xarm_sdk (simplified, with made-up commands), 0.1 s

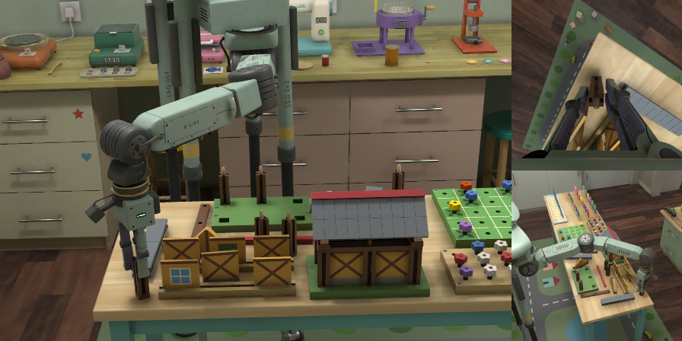R 743 -436 72, 0 0 -100, -99 -13 0, 29. Base. Camera 2012 -675 831, -85 32 -41, 37 93 -3
arm.set_servo_cartesian([742.6, -435.9, 72.4, 179.9, 0.1, -82.7])
arm.set_gripper_position(206)
base.move(0.0, 0.0, 0.0)

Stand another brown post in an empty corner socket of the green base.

arm.set_servo_cartesian([743.6, -435.6, 72.3, 179.9, 0.1, -82.7])
arm.set_gripper_position(64)
